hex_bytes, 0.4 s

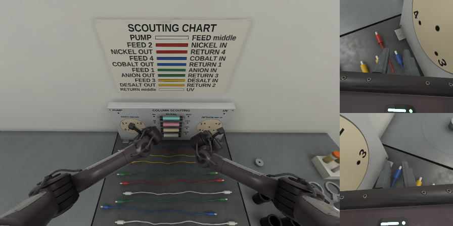R 262 700 417, 64 67 39, 47 6 -88, 21. L -195 696 418, -59 75 31, 47 0 88, 26. Base. Head 0 48. Camera 778, 0 75 67, 100 0 0

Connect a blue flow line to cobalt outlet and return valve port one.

73F7D68FB64A6F68ECC4A7178649178DA820719C30800800800800800
